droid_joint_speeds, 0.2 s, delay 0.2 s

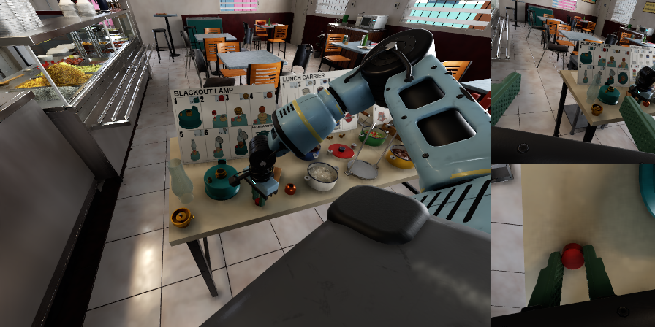R joints -43 135 31 111 -84 48 -36, 439 -309 859, 0 -1 -100, 100 1 0, 24. L joints 18 39 68 140 -66 81 -12, 302 369 1223, 75 -65 -7, -66 -75 -4, 110. Torso joints 451. Base. Head -36 42. Camera 155 -49 1372, 60 -43 -67, -58 -81 0

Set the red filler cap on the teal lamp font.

[0.18, -0.05, 0.02, 0.05, 0.13, 0.14, -0.08, 1.00, 0.00, 0.00, -0.01, 0.00, -0.01, 0.00, 0.00, 0.00, 0.000, 0.000, 0.000, 0.00, 0.00, 0.00]
